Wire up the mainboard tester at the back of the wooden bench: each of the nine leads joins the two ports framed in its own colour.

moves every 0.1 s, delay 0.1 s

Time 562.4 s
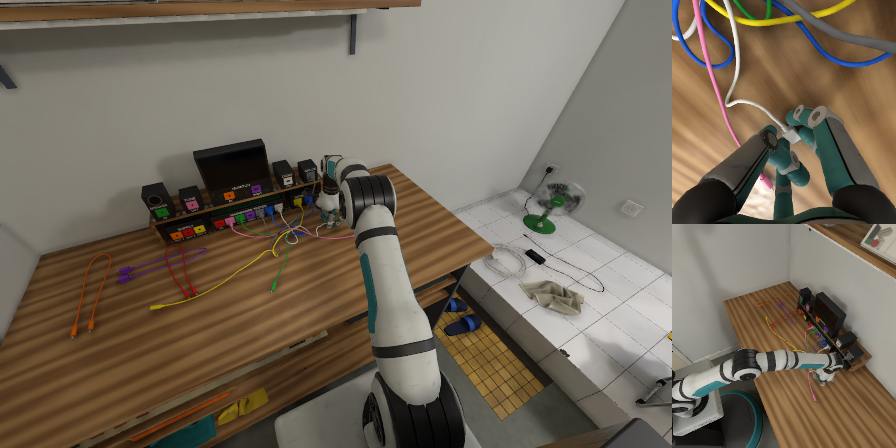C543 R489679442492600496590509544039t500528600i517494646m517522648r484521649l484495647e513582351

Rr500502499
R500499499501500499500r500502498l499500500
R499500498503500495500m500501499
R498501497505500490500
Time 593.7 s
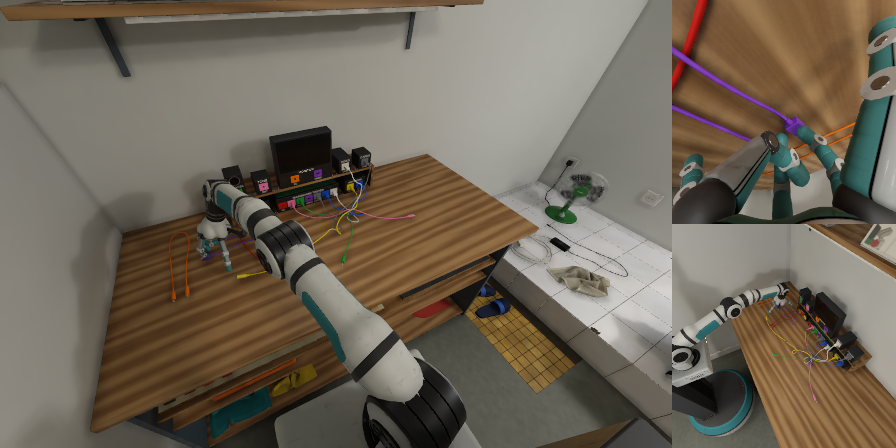C543 R388677405469594484416465459030t500528600i611464629m516518646r487511647l388464629e474601339

R502500500m488500499
R502498498m490498500
R503496496m498497501r503499499
R503495495m507495502r505498498
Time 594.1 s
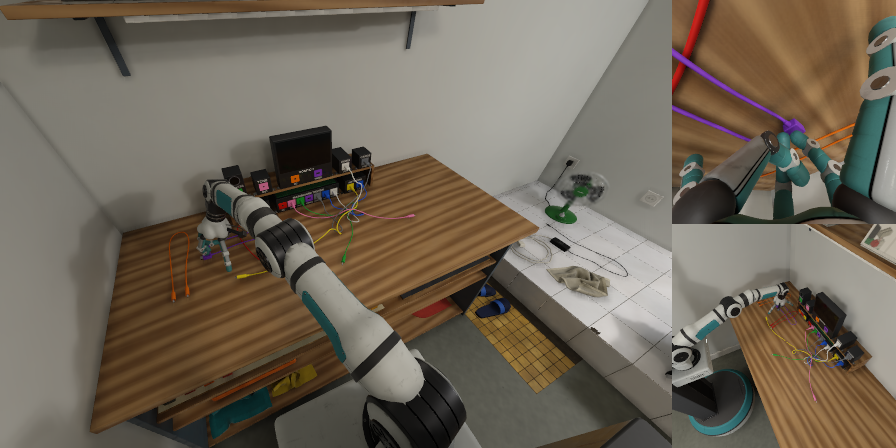C542 R390676407469594485416465459026t500528600i611464629m505519646r490512647l388464629e475598341

Rm513497501
Rm508500500r501500500
Rm503503500r498501501
Rm499503500
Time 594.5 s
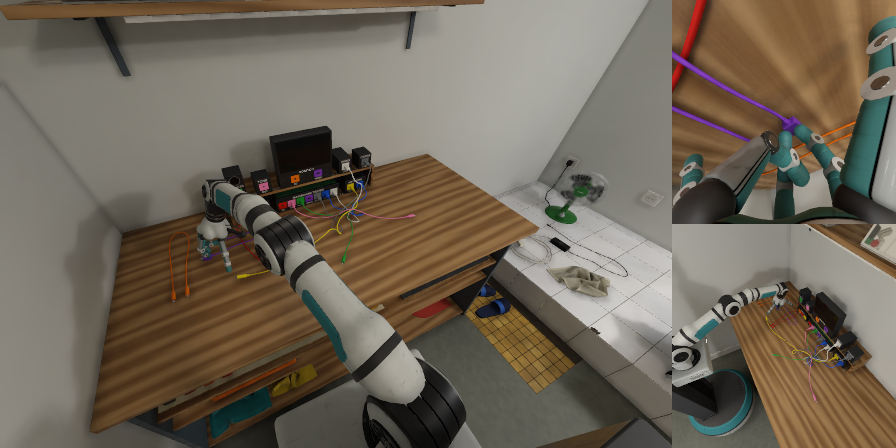C542 R390675406469594485416466459024t500528600i611464629m514515647r494511646l388464629e476595340

Rm506512500r492509500
hold
Rr493509500
Rr492511500
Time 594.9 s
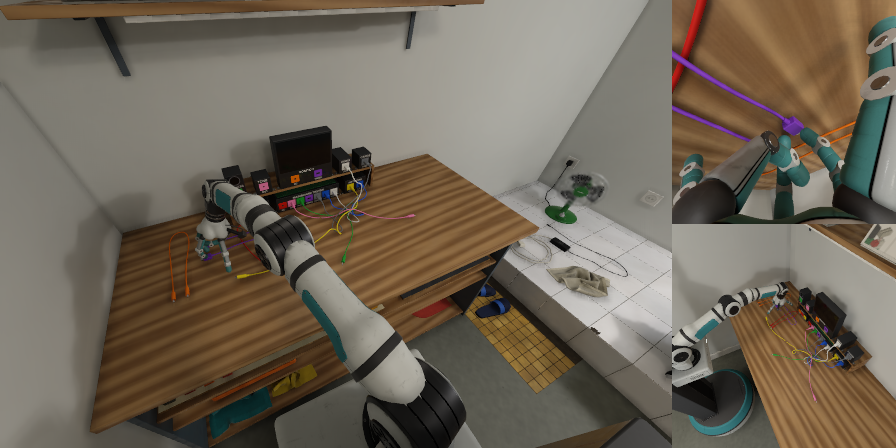C542 R390675406469594485416466459038t500528600i611464629m518526647r487518646l388464629e476595340

Rr493509501
Rr495507500
hold
hold
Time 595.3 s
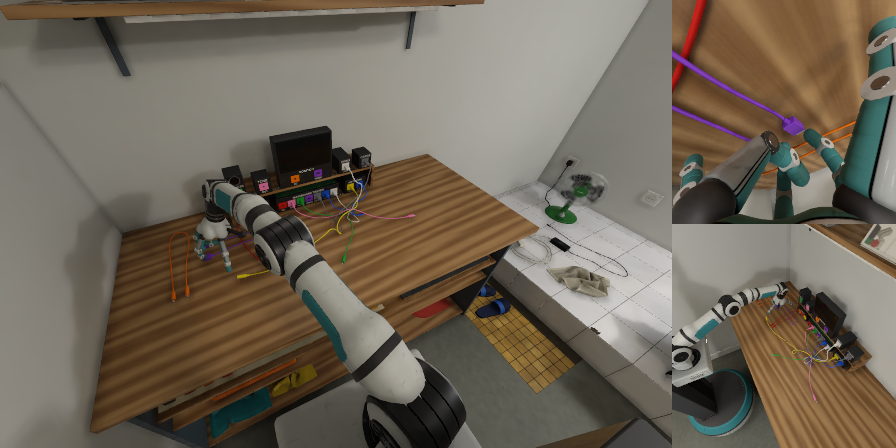C542 R390675406469594485416466459048t500528600i611464629m520528647r480527647l388464629e476595340

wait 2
R503501497501499499500
R504504496501498499500
R502505496
R502506498
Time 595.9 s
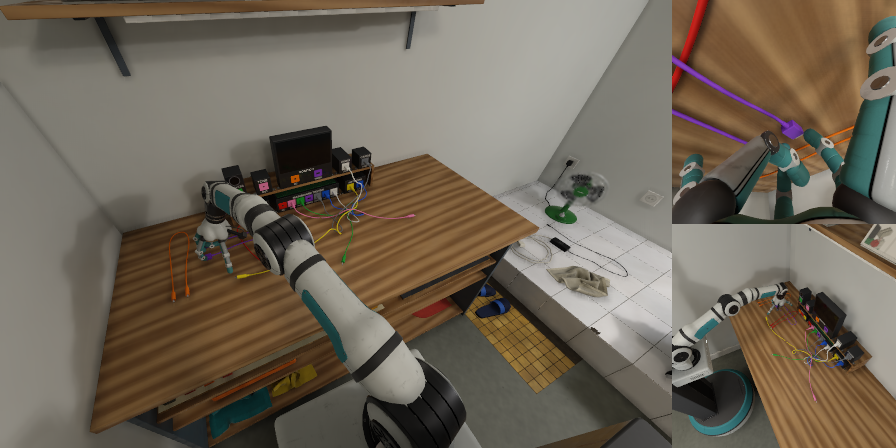C542 R391676405470594485416467457049t500528600i611464629m520528647r480528646l388464629e476594340

R501504499
R501502500
hold
R502500499
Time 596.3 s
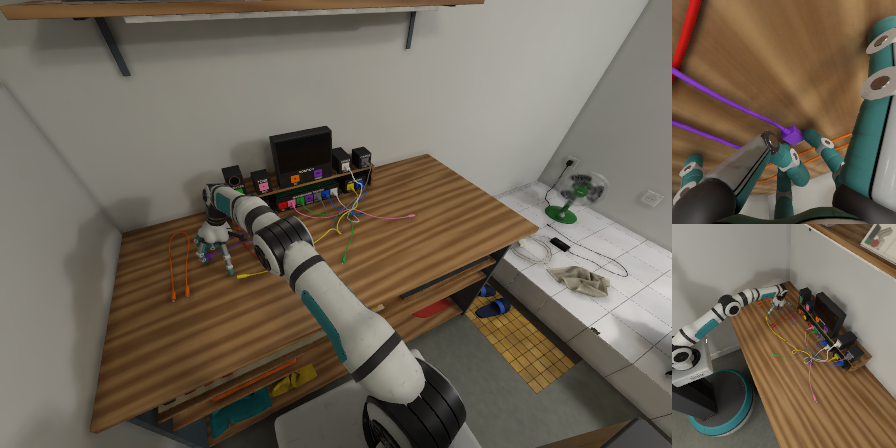C542 R391678405471594485416467457049t500528600i611464629m520528647r480528646l388464629e475595340

R502499499
hold
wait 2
Rm493490502r507491502
hold
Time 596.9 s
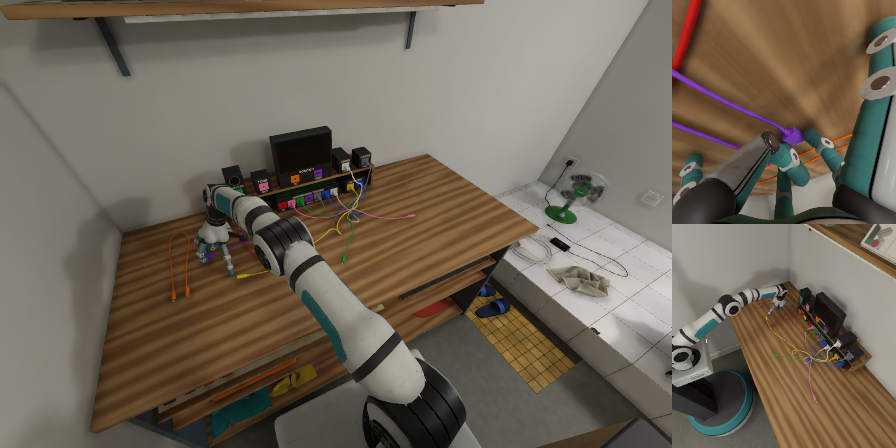C542 R391679405471594485416467457048t500528600i612464629m520528647r480528646l388464629e476595340

Rm492489500r507490501
Rm490486496r509488498
Rm487485494r511488497
Rr513489495
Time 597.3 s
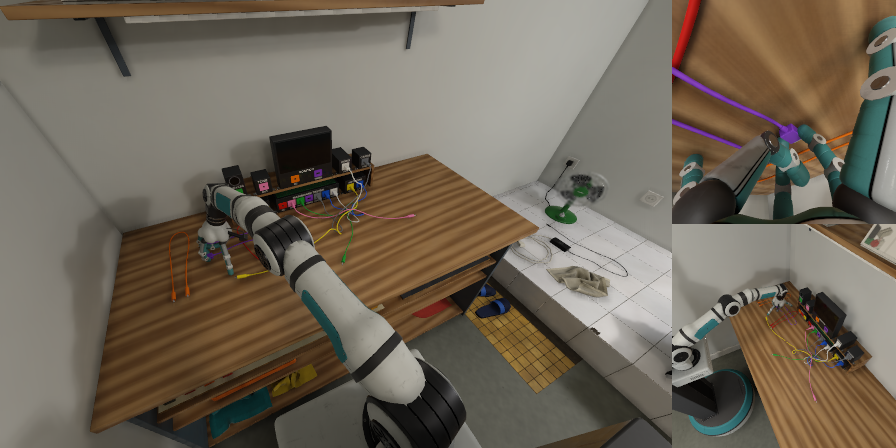C542 R391678405470594485416467457036t500528600i612464629m517519650r483519649l388464629e475595340

Rm488493496r514492496
Rm489498497r513495496
Rm489499497
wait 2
Rm508510500r492511501
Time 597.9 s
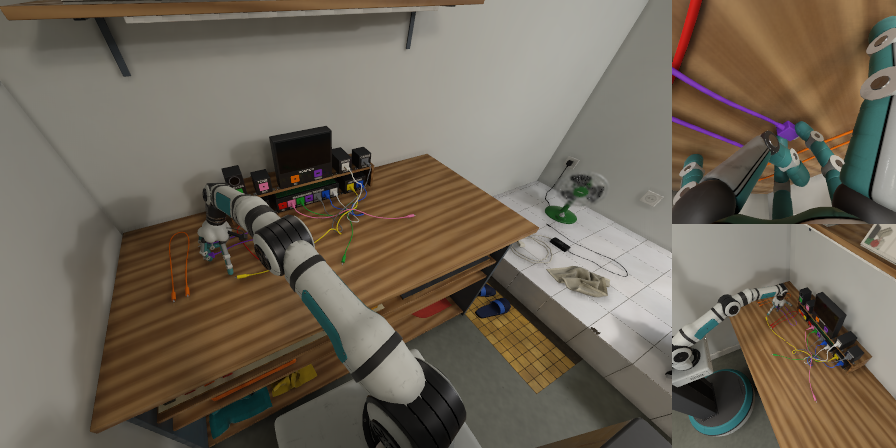C543 R389679403470594485416466457030t500528600i612464629m517513649r485514650l388464629e474596338

Rm507509499r493509499
R502502499500500499500m507509499r493509499
Rm506508500r490511500
Rm502502501r490510502
